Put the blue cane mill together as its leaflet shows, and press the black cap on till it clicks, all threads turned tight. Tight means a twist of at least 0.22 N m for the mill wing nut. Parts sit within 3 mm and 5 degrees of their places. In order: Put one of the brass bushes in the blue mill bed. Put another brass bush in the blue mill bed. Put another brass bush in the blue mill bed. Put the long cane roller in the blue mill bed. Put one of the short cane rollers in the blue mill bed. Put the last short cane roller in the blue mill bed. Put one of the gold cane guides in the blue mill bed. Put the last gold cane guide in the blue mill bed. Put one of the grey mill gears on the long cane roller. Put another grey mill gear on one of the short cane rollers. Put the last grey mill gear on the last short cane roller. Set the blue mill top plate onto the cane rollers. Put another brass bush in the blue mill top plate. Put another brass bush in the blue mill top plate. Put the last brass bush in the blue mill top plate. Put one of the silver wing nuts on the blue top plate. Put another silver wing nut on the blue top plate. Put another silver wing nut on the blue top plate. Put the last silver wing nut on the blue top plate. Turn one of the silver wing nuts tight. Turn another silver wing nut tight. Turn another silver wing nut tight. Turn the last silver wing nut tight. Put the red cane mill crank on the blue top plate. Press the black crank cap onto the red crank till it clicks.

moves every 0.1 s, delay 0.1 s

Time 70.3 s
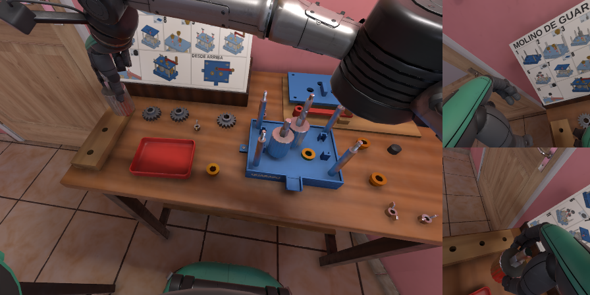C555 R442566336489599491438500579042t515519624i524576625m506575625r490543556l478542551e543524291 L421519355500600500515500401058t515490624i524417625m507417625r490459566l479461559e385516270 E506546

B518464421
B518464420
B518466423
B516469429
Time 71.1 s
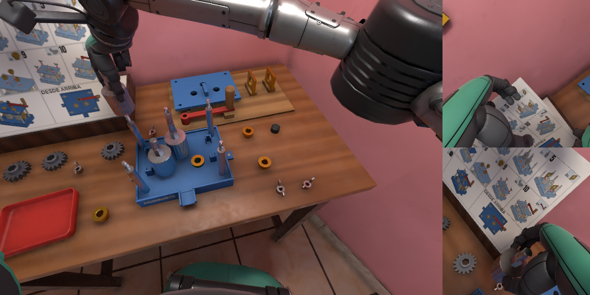C555 R442566336489599491438500579042t515519624i524576625m506575625r490543556l478542551e540524291 L421519355500600500515500401058t515490624i524417625m507417625r490459566l479461559e382516269 E506546

Rt502531491m500485496 B503495488
R497496497
hold
hold
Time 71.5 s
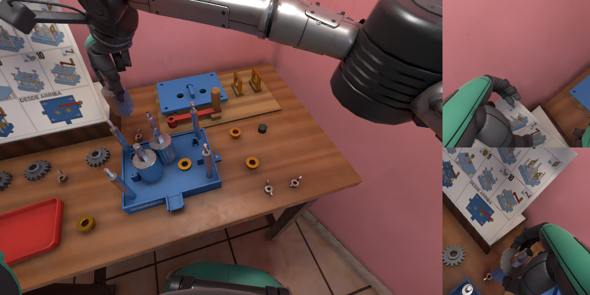C555 R442566336489599491438500579042t514519624i524576625m506576625r490543556l478542551e542524291 L421519355500600500515500401058t515490624i524417625m507417625r490459566l479461559e385516271 E506546

hold
hold
R504482496500502500500
R508468492500505500500e507474499
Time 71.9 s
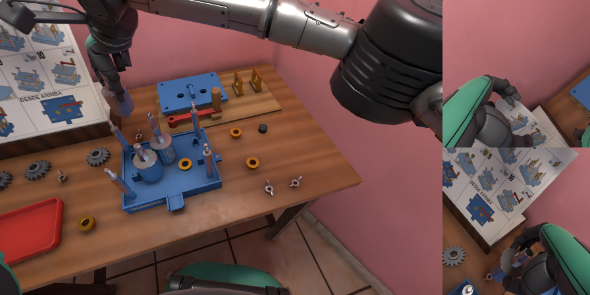C555 R442566336489599491438500579042t514519624i524576625m506576625r490543556l478542551e542524291 L421519355500600500515500401058t515490624i524417625m507417625r490459566l479461559e384516271 E506546

R516458486500511500500e517463497
R526459480500516500500e525464496
R532462476500519500500e528470495
R536467474500520499500e527473494 Le500498499
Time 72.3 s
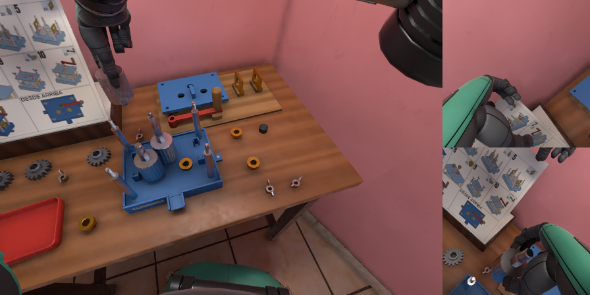C555 R449551330487599494453500588042t514519624i524576625m506576625r490543556l478542551e549513290 L421519355500600500515500401058t515490624i524417625m507417625r490459566l479461559e385516271 E506546

R536472473500520499500e526475492
R536477472499519499500e525480492
R536482473499520499500e523481491
R536486474500520499500e520481490
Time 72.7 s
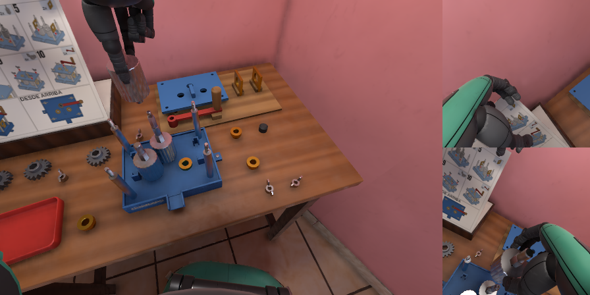C555 R463541319486599497478500598042t514519624i524576625m506576625r490543556l478542551e560503287 L421519355500600500515500401058t515490624i524417625m507417625r490459566l479461559e385516271 E506546

R534494475500520499500e517487492
R530503478499519499500t504530491m500484495e514492494
R521521485499514499500e508501499
R513539491499508499500
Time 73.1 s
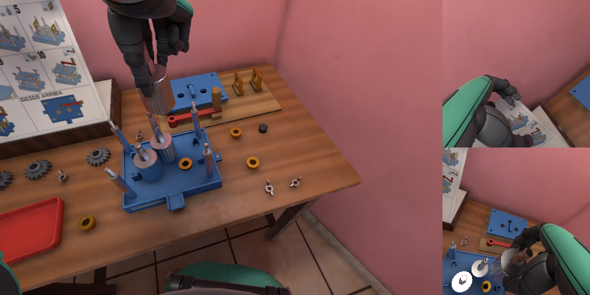C555 R476541310485599501505500600042t514519624i524576625m506576625r490543556l478542551e567498284 L421518355500600500515500401058t515490624i524417625m507417625r490459566l479461559e384516271 E506546

R506550497
R502552499500502500500
R500550499
R500545499
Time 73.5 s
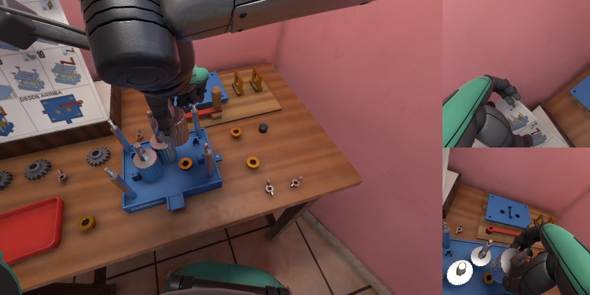C555 R478562308486599502510500599042t515519624i524576625m506576625r490543556l478542551e568505286 L421518355500600500515500401058t515490624i524417625m507417625r490459566l479461559e384516270 E506546

R500536499
R501527499
R500514499
hold
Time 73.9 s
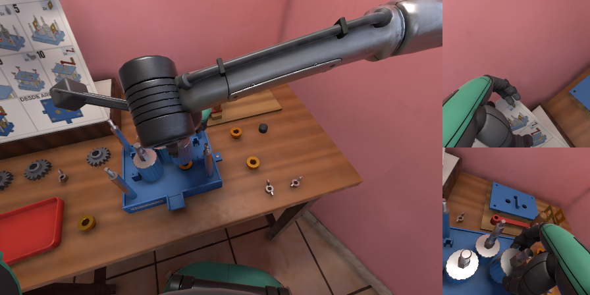C555 R478577308486599502510500599042t515519624i524576625m506576625r490543556l478542551e566513289 L421518355500600500515500401058t515490624i524417625m507417625r490459566l479461559e385516271 E506546

R500496499500500500500
R501496499
hold
R500500501
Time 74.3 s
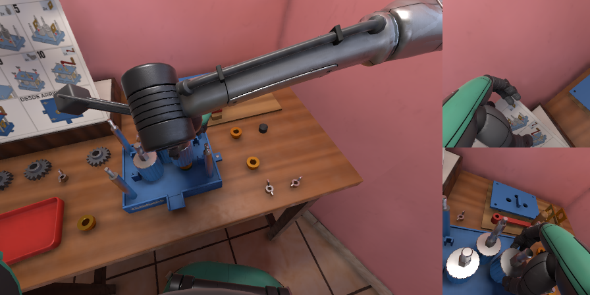C555 R478578308486599502510500599042t515519624i524576625m506576625r490543556l478542551e566513290 L421518355500600500515500401058t515490624i524417625m507417625r490459566l479461559e385516271 E506546

R500504501500501500500
R500506501
R500506500
R500506499
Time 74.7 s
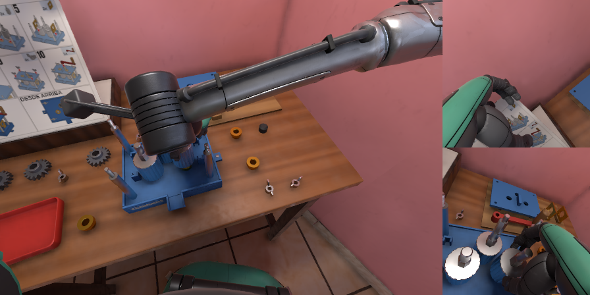C555 R478580309486599501511500599042t515519624i524576625m506576625r490543556l478542551e565515290 L421518355500600500515500401058t515490624i524417625m507417625r490459566l479461559e385516271 E506546

R500506499
R500506499
R500506499
hold
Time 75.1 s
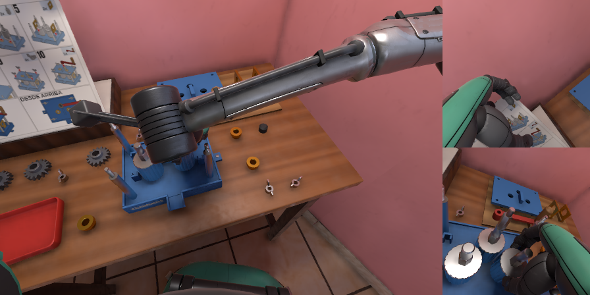C555 R478585309486599502511500599042t515519624i524576625m506576625r490543556l478542551e565517290 L421518355500600500515500401058t515490624i524417625m507417625r490459566l479461559e384516271 E506546

hold
hold
R500490500
R500484500
R501480499
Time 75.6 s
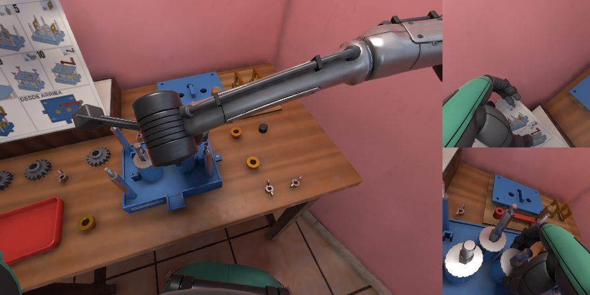C555 R478585309486599501511500599042t515519624i524576625m506576625r490543556l478542551e565517290 L421518355500600500515500401058t515490624i524417625m507417625r490459566l479461559e384516271 E506546

R501482499e503491498
R501487499e501492498
Re500497499
hold
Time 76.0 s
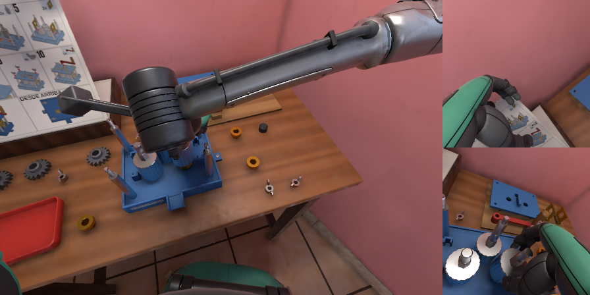C555 R478579309486599502511500599042t515519624i524576625m506576625r490543556l478542551e565514290 L421518355500600500515500401058t515490624i524417625m507417625r490459566l479461559e385516271 E506546

hold
hold
L500499499
R500497500
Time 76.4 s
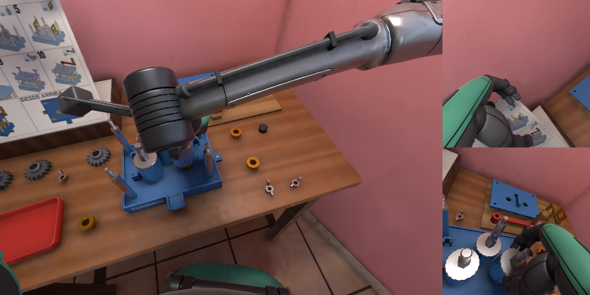C555 R478579309486599501511500599042t515519624i524576625m506576625r490543556l478542551e565515290 L421519355500600500515500401058t515490624i524417625m507417625r490459566l479461559e384516271 E506546

hold
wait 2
R500500500
R500503500
R500505499500501500500
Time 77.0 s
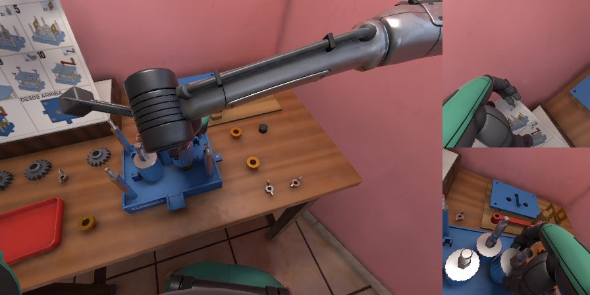C555 R478580309486599502511500599042t515519624i524576625m506576625r490543556l478542551e565515290 L421519355500600500515500401058t515490624i524417625m507417625r490459566l479461559e384516271 E506546

R501505499
R501505499e498501500
R500505499e498500500
R500505499e498500500
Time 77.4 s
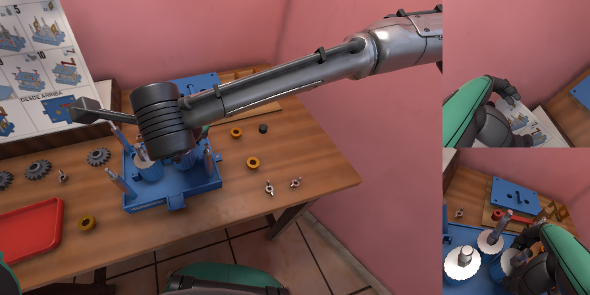C555 R478584309486599501512500599042t515519624i524576625m506576625r490543556l478542551e565517290 L421519355500600500515500401058t515490624i524417625m507417625r490459566l479461559e384516271 E506546

R500505499
R500501500
hold
hold
R500501500t502516497i498491499m500492498
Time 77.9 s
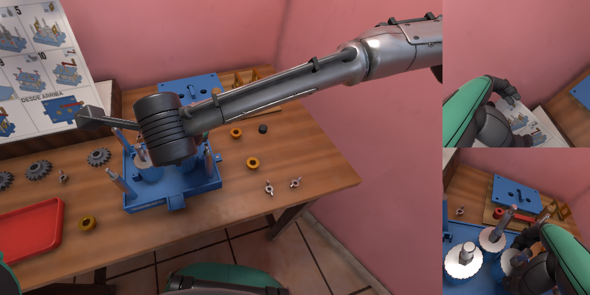C555 R477586309486599502512500599042t515519624i524576625m506576625r490543556l478542551e564517291 L421519355500600500515500401058t515490624i524417625m507417625r490459566l479461559e384516271 E506546

Rt499500500i500499500m500499500
Rt500499500i500501500m500501500
Rt500499500i500502500m500502500
Rt500499500i500502500m500502500
R501500499t500498500i500503500m500503500
Rt500491500i500508500m500507500r500499502l500499503
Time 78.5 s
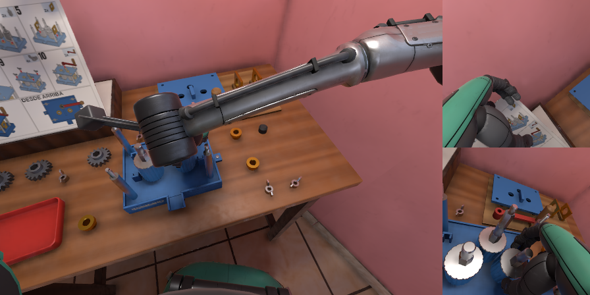C555 R477586309486599502512500599048t515516624i524579626m506578626r490543556l478542551e564518291 L421519355500600500515500401058t515490624i524417625m507417625r490459566l479461559e384516271 E506546

Rt500493500i500505500m500506500r500498506
Rt500496500i500502500m500503500l501498506
Rl500499504
R500494500t500501500r500500502l500500503 L503507501500501500500t500494500i500506500m500506500
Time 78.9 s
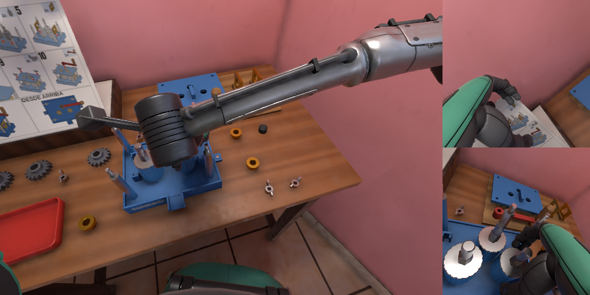C555 R478586309486599502512500599060t515509625i524584626m506584626r490541562l478540556e564518291 L421519355500600500515500401058t515490624i524417625m507417625r490459566l479461559e384516271 E506546

R500484500r500500502l500500502 L509519502500504500500t500489500i500512500m500511500
R500473500r500500502 L518529505500509500500t500488500i500512500m500512500
R500465499r500500502 L528529507500515500500t500489500i500512500m500512500
R508462501r500500502l501500501e511482494 L537527510500519500500t500491500i500504500m500506500
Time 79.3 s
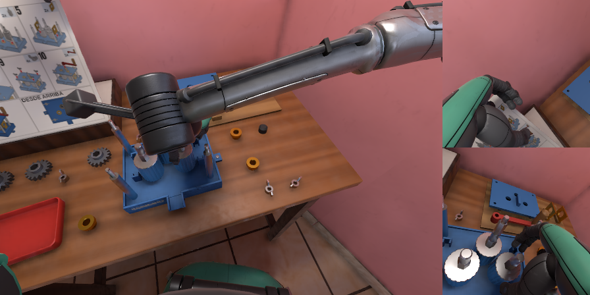C555 R478579309486599502512500599059t515510625i524584626m506584626r490541564l478540558e565515290 L426527356500600500506500400036t515479625i524429625m507428626r490459566l479461559e384518271 E506546

R521462505500499499500e523479490 L542524511500520500500t500497500i500504500m500504500
R537469508500499498500 L545523512500520499500i501500500
R548478510l500499501 L547520513501520499500t500495499i500504500m499505499
R555489510500500498500 L549521513501520499500t500498500i500501500m500501500
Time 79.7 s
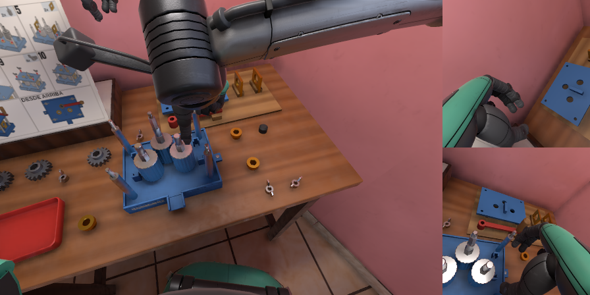C555 R485566311487599502511499599059t515510625i524584626m506584626r490541566l479540559e574508286 L441536360500600499481499402026t515474625i524433625m507434626r490459566l479461559e387520276 E506546

R557493510500499498500 L550520514501520500500t500494499i499503500m500502499
R558496508499499498500e551504469 L550520514500520500500t500501500i500499500m500498500
R558498506499499498500e549505465 L550520514500520499500t500501500e526504524
R558500505500500497500e546509463 L550520513501520499500i500499500
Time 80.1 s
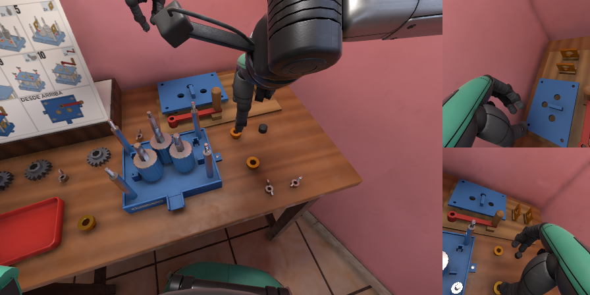C555 R511562315490599501510500599059t515510625i524584626m506584626r490541566l478539560e596509276 L463545367499600499451499413020t515470624i524435625m506435625r490459566l479461559e396523285 E506546

R557500503e542510459 L550520513501520499500
R557502501500500498500 L550522513501520500500
R558503499499499498500 L549524513501519500500
R558503498499499498500 L548525513501519499500
